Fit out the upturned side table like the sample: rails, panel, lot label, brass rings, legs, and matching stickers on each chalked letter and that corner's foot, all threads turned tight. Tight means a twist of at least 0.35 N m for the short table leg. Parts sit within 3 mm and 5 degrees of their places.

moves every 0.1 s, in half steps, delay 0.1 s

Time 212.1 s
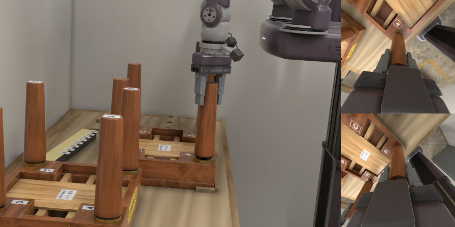C513 R534577691500600499572500569045e551454702 L529578617500600499592500539045e538452620

R499500502502616499500 L499498498498618501500
R501500502502616499500 L499498498498618501500
R501500504502616499500 L499498498498618501500
R501500504502616499500 L500498500498618501500
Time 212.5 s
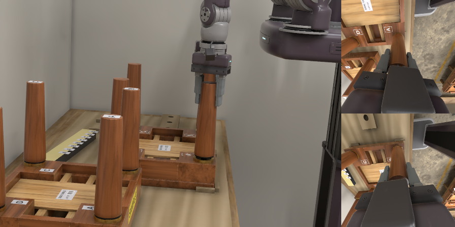C513 R534577691500600500600500492045e551454702 L529578617500600499591500458045e538452620

R501500504500608500500 L500498500498610501500
R501500504500570500500 L500498500500572500500
R501500502500528500500 L500498500500530500500
hold
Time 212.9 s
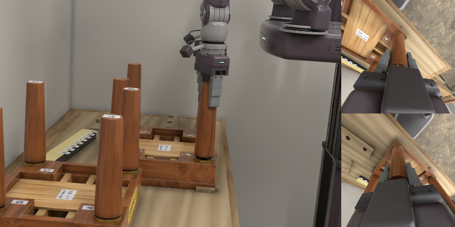C513 R533577691500600500571500430045e551454702 L529578617500600499542499409045e538452620

hold
R501500502500454500511 L500498500499456502511
R501500502500408500500 L500496500499410502500
R502498501500386500500 L500496500500388500500
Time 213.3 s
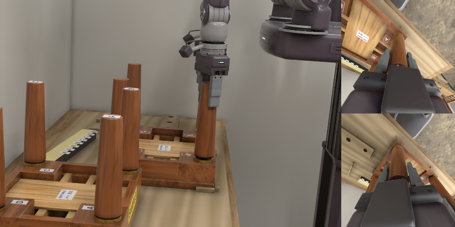C513 R533577691500600500577500436056e551454702 L529578617500600499550499413055e538452620

R504498501500384500500 L500498500500386500500
R502498501500386500500e503502503 L501498502500386500500
R503498503498386501500 L502498501501386502500
R503498503498386501500 L504498501500388500500
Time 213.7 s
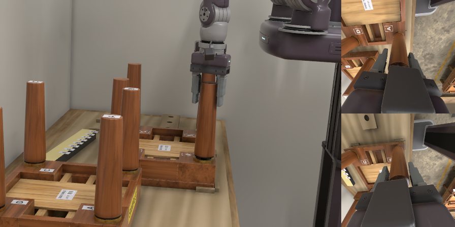C513 R533577691500600500599500514056e551454702 L528578617500600499598500478056e538451620

R502498501500386500500 L502498501500388500500
R502500499500384500500 L500498500500386500500
R501500502499384498500 L500500500501386502500
R502498501500384500500 L502500499501386502500
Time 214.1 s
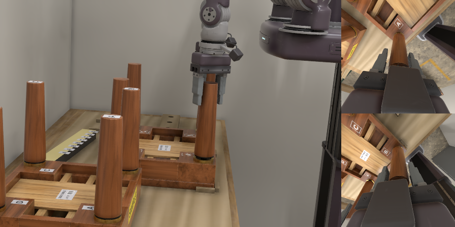C513 R533577691500600500556500583056e552454702 L528578617500600499582501557056e539451620

R502498501500386500500 L504498501500386500500
R504498501500386500500 L504498501500386500500
R503498503500386500500 L502498501501386502500
R503498503500384500500 L502498501501386502500
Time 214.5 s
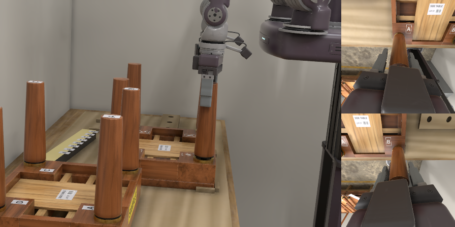C513 R533577691500600500477500597056e551454702 L529578617500600499513501599056e540452621

R501500502500384500500 L502498501501386502500
R502500501500384500500 L502500501501386502500
R502498501500384500500 L502500501500386500500
R502498501500384500500 L502498501500386500500
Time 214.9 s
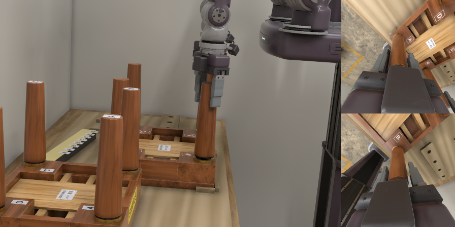C513 R533577691500600500413500548056e551454702 L529578617499600499436500576056e543452621

R502500501499386498500 L502498501501386502500
R502500501500386500500 L505498503501386502500
R502498501498384501500 L502498501501384502500
R502498501498384501500 L502498501501384502500
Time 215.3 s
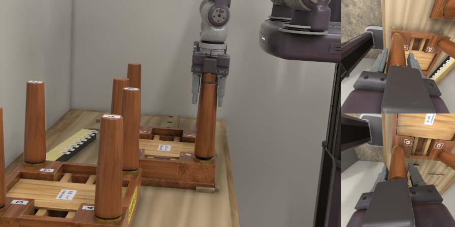C513 R533577691500600500405500468056e550454701 L529578617499600499400499504056e544453622

R503498503500384500500 L502498501501386502500
R503498503500384500500 L502498501501386502500
R502498501500386500500 L502498501501384502500
R502500501500386500500 L502498501501384502500
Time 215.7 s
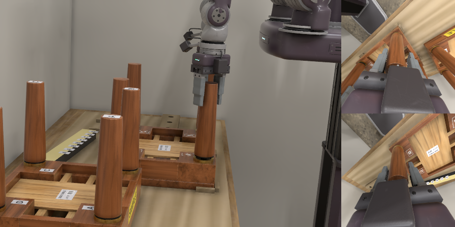C513 R533577691500600500460500408056e550453701 L528578617499600499429499429056e546453622

R502500501498400501474 L502498501501400502474
R502498501498476501500 L502500501500478500500
R502498501500560500500 L501500502499562498500
R502500501502606499500 L497500495498606501500
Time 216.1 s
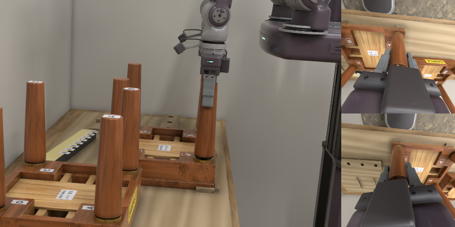C513 R533577691500600500517500401045e550453701 L529578618500600499480499402045e547454623

R502500501502618499500 L497500495498616501500
R502500501502618499500 L497500495498618501500
R502500501502616499500 L497500495498620499500
R502500499502616499500 L497500495498620499500
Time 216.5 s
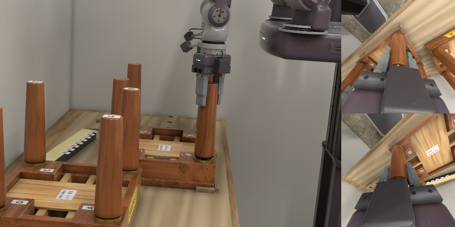C513 R533577691500600500442499419045e550453701 L529578618500600499417499444045e544453622

R502500499502616499500 L497500495498618499500
R502500499500616500500e513506509 L497500495499618498500
R500500500499616498500 L497498495499618498500
R500500500500616500500 L497498495498618499500
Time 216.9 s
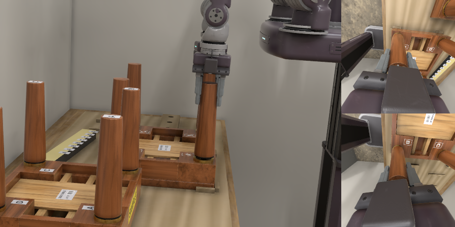C513 R534578691499600500401499488045e551454701 L529578617499600499403499524045e540452621

R500500500500616500500 L497498495496618499500
R499500498500616500500 L497498495496618499500e505500503
R499500498500616500500 L499498496496618499500e501500504
R498500501500616500500 L497498497496618499500e508502506
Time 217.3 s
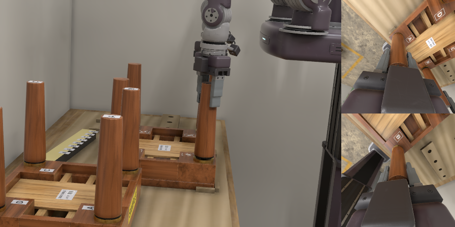C513 R534578691500600500425500566045e551454702 L529579617499600499453500588045e539452620

R498500501500616500500 L497498497496618499500
R498500501500616500500 L497498497496618499500
R498500501500616500500 L497498497496618499500
R498500501501616502500 L498498499494618500500
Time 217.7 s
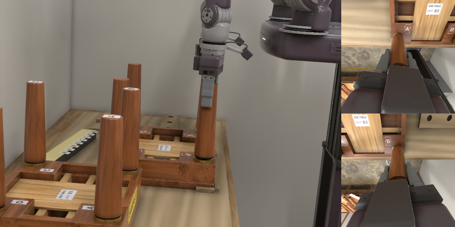C513 R534578691500600500498500600045e551454702 L529579617499600500533500594045e539452620

R499500502501616502500 L499498498494618502500
R499500502502616501500 L499498498496618501500
R499500502502616499500 L499498498498618501500
R499500502502616499500 L499498498498618501500
